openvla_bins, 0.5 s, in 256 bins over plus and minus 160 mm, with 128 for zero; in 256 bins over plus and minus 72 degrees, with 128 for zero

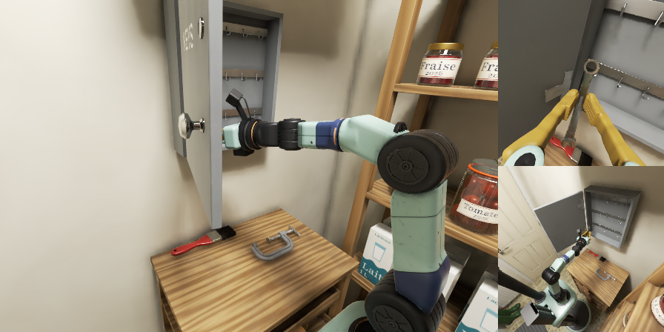R -100 -76 581, -81 -7 59, 58 -30 76, 11. Camera 1519, 5 -93 -38

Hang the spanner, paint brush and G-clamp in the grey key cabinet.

130 93 114 128 128 128 1
